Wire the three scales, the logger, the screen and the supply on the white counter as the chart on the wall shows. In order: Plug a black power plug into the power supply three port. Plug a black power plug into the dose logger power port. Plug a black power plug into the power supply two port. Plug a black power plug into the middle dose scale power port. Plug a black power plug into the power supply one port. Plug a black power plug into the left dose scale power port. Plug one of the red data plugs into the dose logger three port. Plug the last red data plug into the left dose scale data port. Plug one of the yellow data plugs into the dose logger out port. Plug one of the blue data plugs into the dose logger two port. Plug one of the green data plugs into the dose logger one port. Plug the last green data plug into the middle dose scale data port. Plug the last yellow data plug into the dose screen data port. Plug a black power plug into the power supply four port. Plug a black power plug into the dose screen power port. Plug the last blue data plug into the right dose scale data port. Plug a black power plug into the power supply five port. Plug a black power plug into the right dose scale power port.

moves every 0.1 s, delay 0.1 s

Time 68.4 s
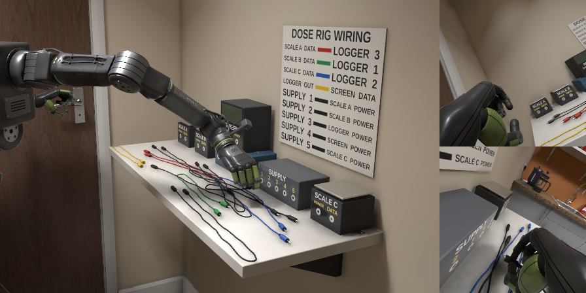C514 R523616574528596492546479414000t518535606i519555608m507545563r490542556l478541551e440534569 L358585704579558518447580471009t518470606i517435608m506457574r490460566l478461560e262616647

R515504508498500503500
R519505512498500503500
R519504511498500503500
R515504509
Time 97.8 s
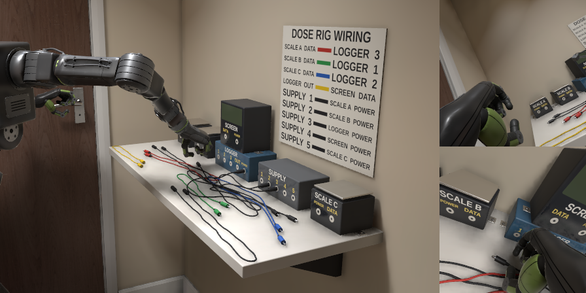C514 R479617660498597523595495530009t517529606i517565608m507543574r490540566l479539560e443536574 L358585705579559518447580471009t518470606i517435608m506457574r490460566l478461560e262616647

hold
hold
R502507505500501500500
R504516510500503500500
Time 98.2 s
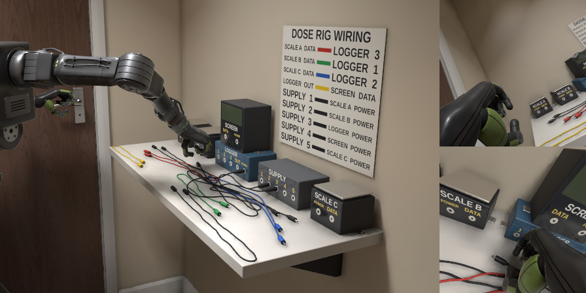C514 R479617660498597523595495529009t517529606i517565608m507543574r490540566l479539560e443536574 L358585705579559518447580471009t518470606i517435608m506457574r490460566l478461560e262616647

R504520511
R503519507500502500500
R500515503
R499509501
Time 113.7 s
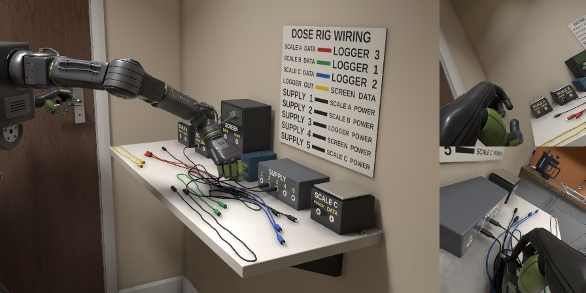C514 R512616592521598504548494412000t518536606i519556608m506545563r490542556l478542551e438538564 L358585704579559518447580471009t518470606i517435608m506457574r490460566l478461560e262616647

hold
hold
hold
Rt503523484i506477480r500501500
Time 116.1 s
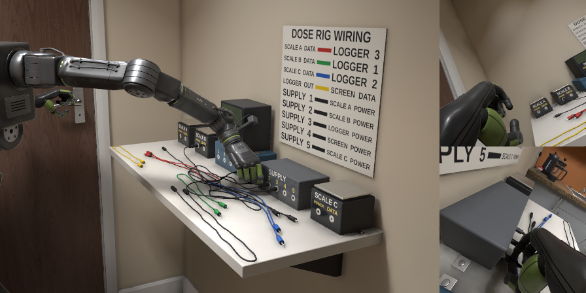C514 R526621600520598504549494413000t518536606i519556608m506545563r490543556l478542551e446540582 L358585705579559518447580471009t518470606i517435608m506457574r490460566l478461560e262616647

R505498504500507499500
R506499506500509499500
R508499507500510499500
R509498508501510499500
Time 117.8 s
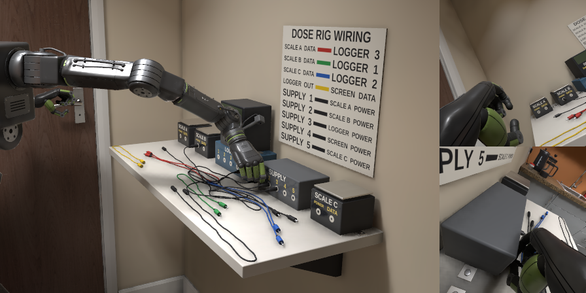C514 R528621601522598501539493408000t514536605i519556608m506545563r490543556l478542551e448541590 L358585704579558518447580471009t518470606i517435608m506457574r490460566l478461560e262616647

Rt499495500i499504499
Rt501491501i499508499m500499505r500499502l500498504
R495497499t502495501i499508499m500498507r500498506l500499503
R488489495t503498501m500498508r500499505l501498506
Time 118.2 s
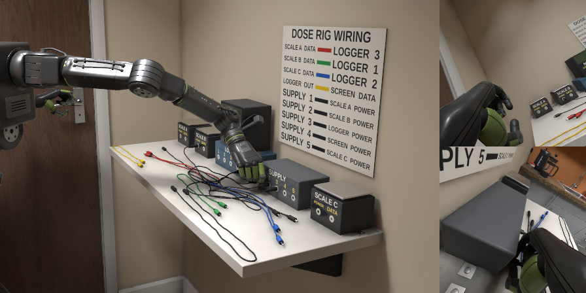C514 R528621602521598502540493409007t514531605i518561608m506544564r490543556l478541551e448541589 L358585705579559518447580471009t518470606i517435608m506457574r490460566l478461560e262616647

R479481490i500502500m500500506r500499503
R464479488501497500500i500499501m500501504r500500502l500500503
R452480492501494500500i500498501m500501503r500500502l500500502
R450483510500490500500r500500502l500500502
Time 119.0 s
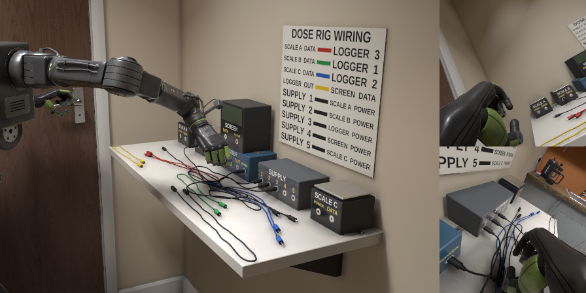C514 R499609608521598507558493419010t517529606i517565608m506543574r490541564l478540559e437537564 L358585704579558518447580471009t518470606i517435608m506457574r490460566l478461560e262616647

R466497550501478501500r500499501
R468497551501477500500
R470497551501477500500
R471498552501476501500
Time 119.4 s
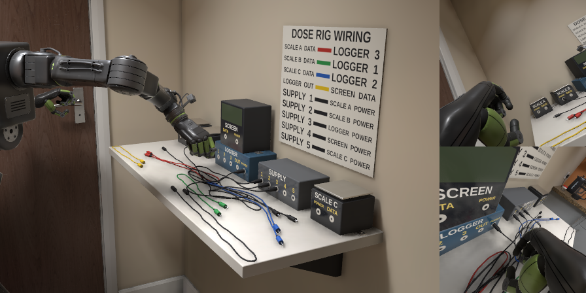C514 R485608630517598513581494441010t517529606i517565608m506543574r490540566l479539560e440537568 L358585704579559518447580471009t518470606i517435608m506457574r490460566l478461560e262616647

R473499552501476501500
R473499553501476500500
R473499553501476500500
R473499553501476500500
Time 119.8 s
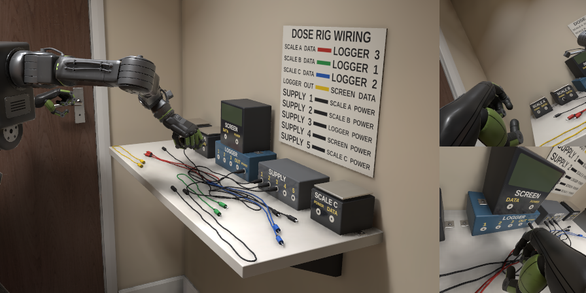C514 R472608653511598519596495474010t517529606i517565608m506543574r490540566l479539560e444538578 L358585705579559518447580471009t518470606i517435608m506457574r490460566l478461560e262616647

R474499553501477500500
R475500554501478500500
R475501553501479500500
R475502554501481500500e506503540
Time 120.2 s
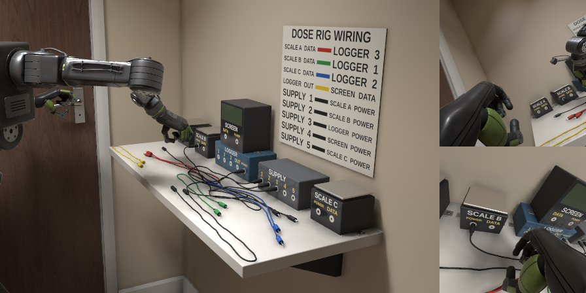C514 R460609676503597522600495508010t517529606i517565608m506543574r490540566l479539560e448540591 L358585705579559518447580471009t518470606i517435608m506457574r490460566l478461560e262616647

R476503554501483500500e504501543
R477504554501484500500
R478507549501486500500
R483512535501491500500
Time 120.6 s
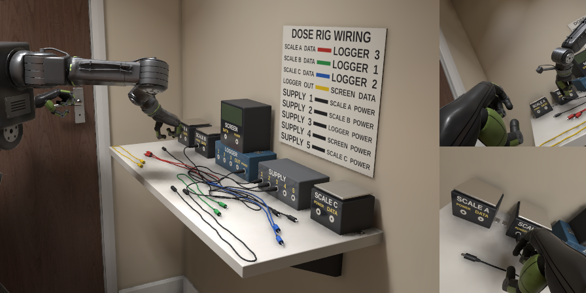C514 R449611700497597523594495535010t517529606i517565608m506543574r490540566l479539560e449541610 L358585705579559518447580471009t518470606i517435608m506457574r490460566l478461560e262617647

R490516520500495500500
R495511508
hold
hold
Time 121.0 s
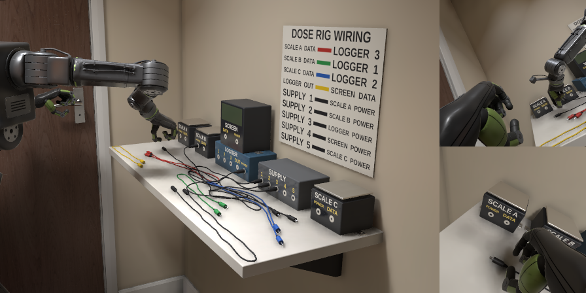C514 R444617711494597522590495544010t517529606i517565608m506543574r490540566l479539560e448544621 L358585705579559518447580471009t518470606i517435608m506457574r490460566l478461560e262617647

hold
R499507506501501499500
R500516511
R500520510500502499500
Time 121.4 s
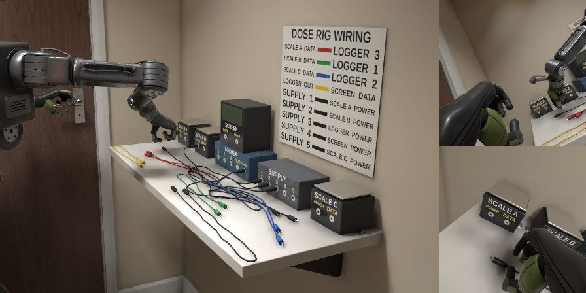C514 R444618712495597523590495543010t517529606i517565608m506543574r490540566l479539560e448545622 L358585705579559518447580471009t518470606i517435608m506457574r490460566l478461560e262617647

R500519507
R499514503e497503510
R499509500e498501506
R499503499
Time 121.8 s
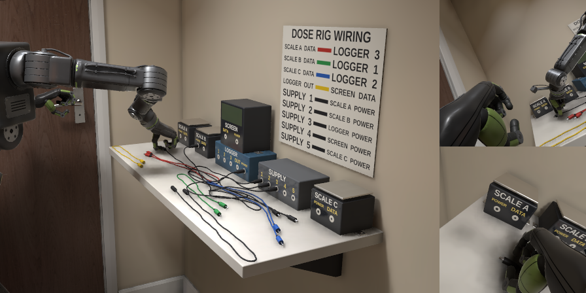C514 R444627715496597523591494541010t517529606i517565608m506543574r490540566l479539560e446548628 L358585705579559518447580471009t518470606i517435608m506457574r490460566l478461560e262616647

hold
hold
hold
R499499499t500504501i501495500
R499497499
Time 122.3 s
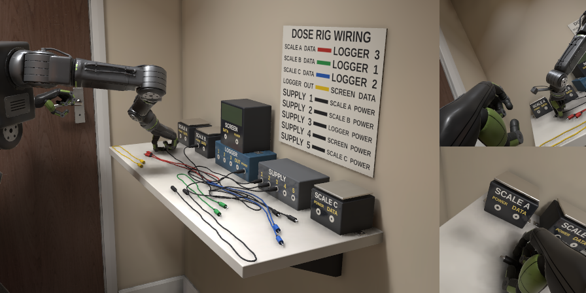C514 R444627715496597523591494541010t517530606i517565608m506543574r490540566l479539560e446548628 L358585705579559518447580471009t518470606i517435608m506457574r490460566l478461560e262616647

Ri501494500
R500497500t500502500i500494500
Ri500495500
Rt500502500i501494500
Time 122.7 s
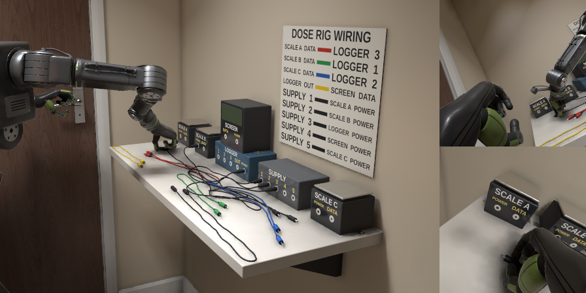C514 R444627716496597523591494541002t518534607i518559608m506543574r490540566l479539560e446548628 L358585705579559518447580471009t518470606i517435608m506457574r490460566l478461560e262616647

Rt500502498i501495497
Rt502513492i503487491m500500497r500501498l500500498
Rt503522485i504480483r500500497l500500497
Rt503524484i505479483m500500497l501500497
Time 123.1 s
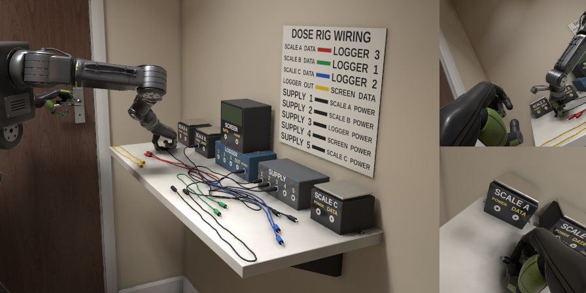C514 R444627716496597523591494541000t518534606i519555608m506543573r490540565l479539560e446548628 L358585705579559518447580471009t518470606i517435608m506457574r490460566l478461560e262616646

Rt503524484i505477482m500500497r500500497l501501497
Rt503524484i505477482m500500497r500500497
Rm500500497l500500497
R498490499500502501500m500500497r500500497l500500498
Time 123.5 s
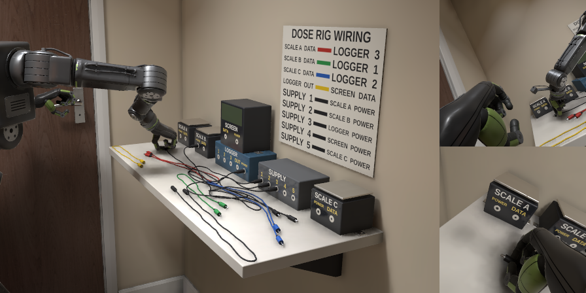C514 R444627716496597523591494541000t518536606i519555608m506543569r490540562l480539556e446548628 L358585705579559518447580471009t518470606i517435608m506457574r490460566l478461560e262616646

R498477499501504503500
R497471501503513508500m500500497r499501497l500501498
R495474504505524515500
R493481507506531520500
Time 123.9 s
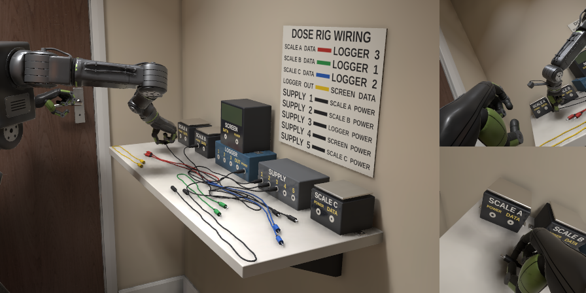C514 R444619716492596526595499532000t518536606i519555608m506543566r490540559l479540553e446546626 L358585705579559518447580471009t518470606i517435608m506457574r490460566l478461560e262616647

R491486510507533521500m500501498r500501499l500501499e497497512
R489491511507533521500
R489494512507533521500
R489498512507533521500m500501499r500501499l500501499
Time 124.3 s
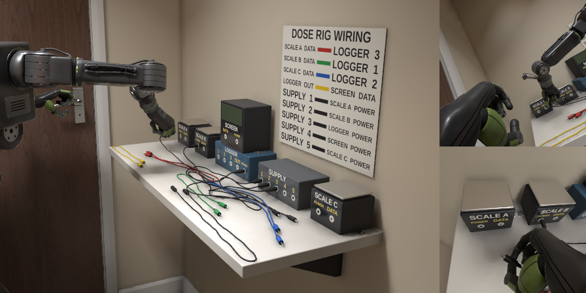C514 R440613720479588542595529487000t518536606i519555608m506544564r490541557l478541552e445545631 L358585705579559518447580471009t518470606i517435608m506457574r490460566l478461560e262616647

R488499513507533521500
R489501514507532521500
R490502517507532520500e493507515
R495506517506528517500e493506514
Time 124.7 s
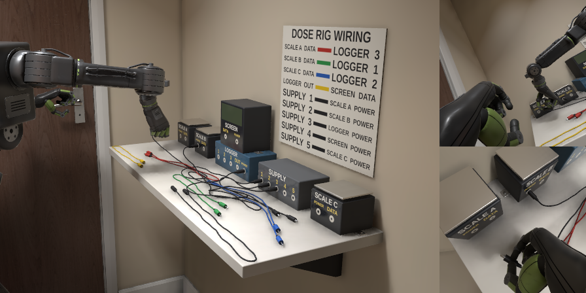C514 R435613727478576561564558450000t518536606i519555608m506545563r490542556l478542551e442549637 L358585705579559518447580471009t518470606i517435608m506457574r490460566l478461560e262616647

R504510516504520513500
R507510510503511507500t503525483i506475481r500501499
R503504504
hold
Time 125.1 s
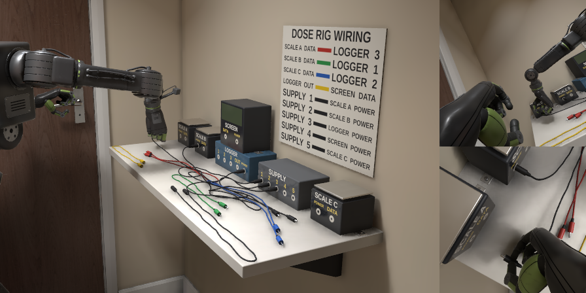C514 R436617734485568571533572439000t518536606i519555608m506545563r490542556l478542551e440552641 L358585705579559518447580471009t518470606i517435608m506457574r490460566l478461560e262616646

R499498499500500500500t503526482i506475480
R499498499
hold
hold
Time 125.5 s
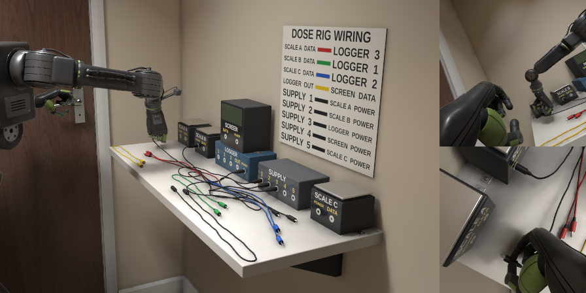C514 R436617734485568572533572439000t517536606i519556609m506545563r490543555l478542551e440552641 L358585705579559518447580471009t518470606i517435608m506457574r490460566l478461560e262616646

hold
R507499505
R515500510
R518501512501499499500
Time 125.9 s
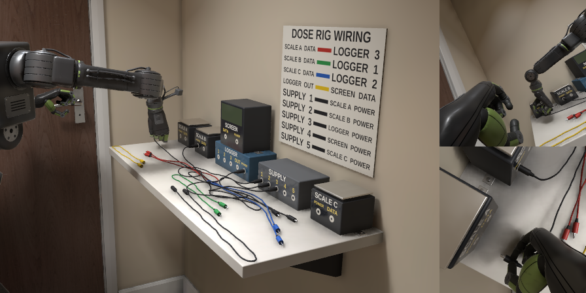C514 R439617736485568572533572439000t517536606i519556609m506545563r490543555l478542551e439552642 L358585705579559518447580471009t518470606i517435608m506457574r490460566l478461560e262616646

R518502511
R516504509
R512505507
R508504505
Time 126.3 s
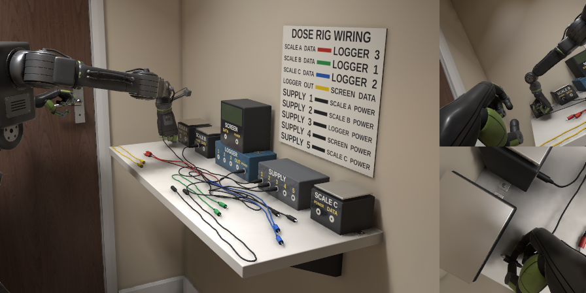C514 R446619741484568572534572439000t517536606i519556609m506545563r490543555l478542551e436553647 L358585705579559518447580471009t518470606i517435608m506457574r490460566l478461560e262616646

R506501503
R505499502
R506499503500501500500
R505498503499503502500
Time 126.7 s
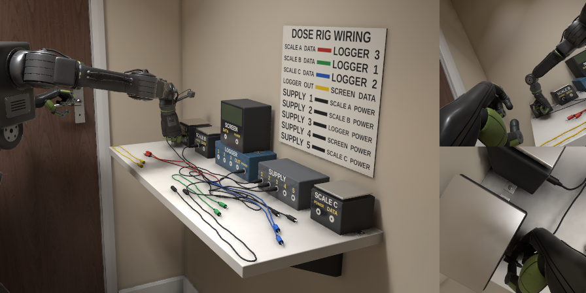C514 R450620742485568572534572439000t517537606i519556609m506545563r490543555l478542551e434554650 L358585705579559518447580471009t518470606i517435608m506457574r490460566l478461560e262616646

R505497504498505504500
R507496506497507505500i507474479
R508496507497508506500
R510496507497507505500
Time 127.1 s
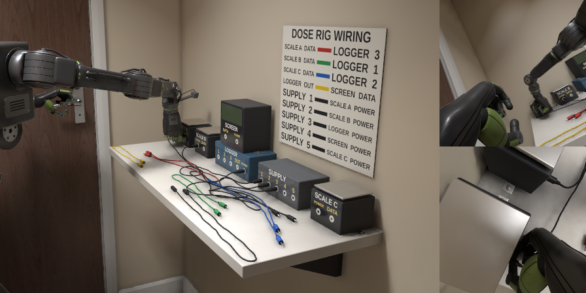C514 R451620743485570570524571434000t515537606i518556609m506545563r490543555l478542551e430555655 L358585704579558518447580471009t518470606i517435608m506457574r490460566l478461560e262616647

R511495507498506504500
hold
hold
R504497502503496496500
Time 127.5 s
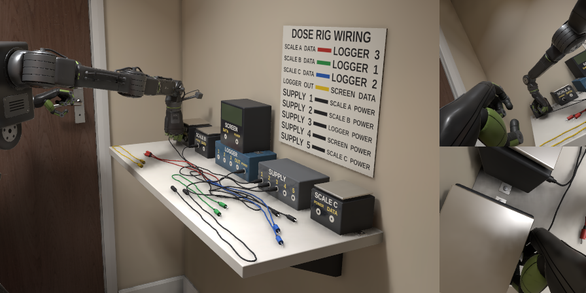C514 R452620744486571569515570430000t512539605i518558609m506545563r490543555l478542551e424554662 L358585704579558518447580471009t518470606i517435608m506457574r490460566l478461560e262616647

R502498500504493493500
R501499500503495495500
R501498501
hold
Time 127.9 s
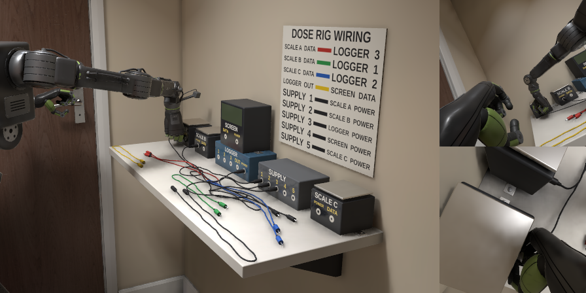C514 R452620744486570570524571434000t513539606i518558609m506545563r490543555l478542551e429555656 L358585705579558518447580471009t518470606i517435608m506457574r490460566l478461560e262616647

hold
R500498499t504513492i503484491
R498497497t499500500i500499500
Rt500498500i500502500
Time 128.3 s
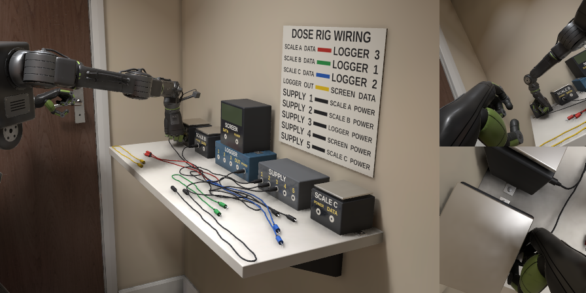C514 R452620744486570570524571434000t514538606i519557609m506545563r490543555l478542551e430555656 L358585705579559518447580471009t518470606i517435608m506457574r490460566l478461560e262616647

Rt499496499i499504499
Rt501492501i499508499m500499503r500499502l500499501
R496496498t503491502i499507498m500499506r500498506l501497503
R488489493t504495501i500504499r500499504l500499504
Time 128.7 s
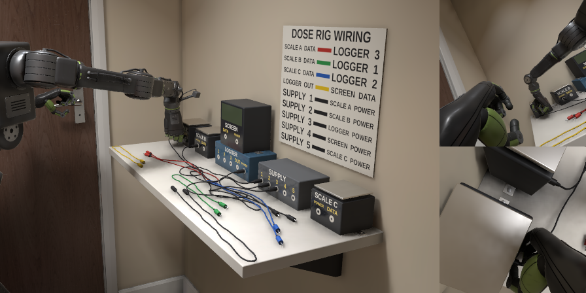C514 R452620743486569571524572434007t513532606i518563609m506545564r490542556l478541551e431554655 L358585705579559518447580471009t518470606i517435608m506457574r490460566l478461560e262616646

R478481487500498499500i500500499m500500506r500497504l500499503e516490481
R469479478499489494500m500500506r500499505l500501504e520487475
R465482472498479489500m500499505l501499505e519486473
R471488469497471484500i500499500
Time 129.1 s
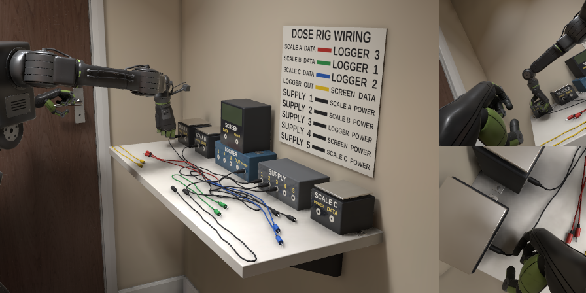C514 R442613737483571568536569437011t517529607i517565608m506544572r490540563l478540556e437551646 L358585705579559518447580471009t518470606i517435608m506457574r490460566l478461560e262616646

R481493469496466481500r500500502
R489497470495463479500m500500501
R493498472496463479500
R495499472496464479500
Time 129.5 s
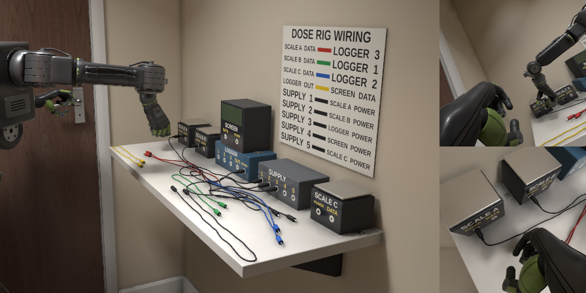C514 R435611723474581553580549465010t517529607i518565608m506543574r490540566l479539559e444547635 L358585705579559518447580471009t518470606i517435608m506457574r490460566l478461560e262616646

R496499472496464479500
R497499472496464480500e507493472
R497499471496464480500e506493470
R496500469496464479500e505495466
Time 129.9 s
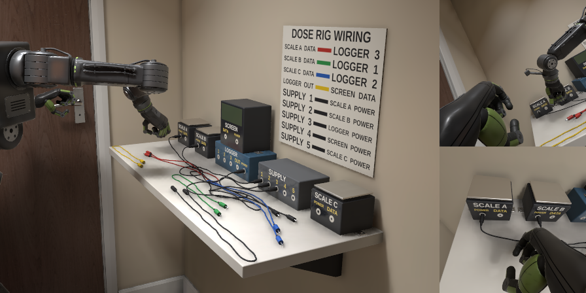C514 R435611710478591534597519513010t517529607i518565608m506543574r490540566l479539559e447544622 L358585705579558518447580471009t518470606i517435608m506457574r490460566l478461560e262616647

R495504467496466480500e504496463
R496511471497473485500
R497516479498482490500
R497511489499491495500
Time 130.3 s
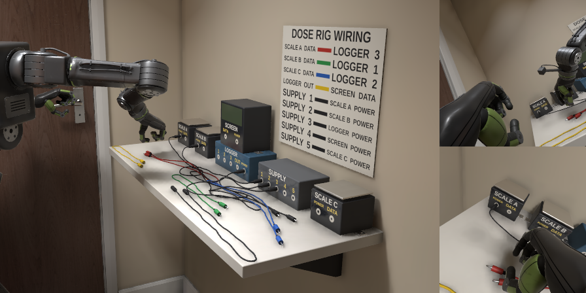C514 R434615697490597522584496555010t517529607i518565608m506543574r490540566l479539559e449543608 L358585705579558518447580471009t518470606i517435608m506457574r490460566l478461560e262616647

R498503497
hold
hold
R497506505500513500500
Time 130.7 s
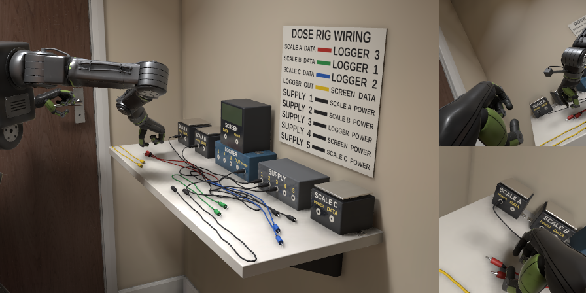C514 R434617695491597522581494559010t517529607i518565608m506543574r490540566l479539559e449543606 L358585705579559518447580471009t518470606i517435608m506457574r490460566l478461560e262616647

R494513509500525500500
R492518511500527500500
R494519508500523500500
R496516504500514500500
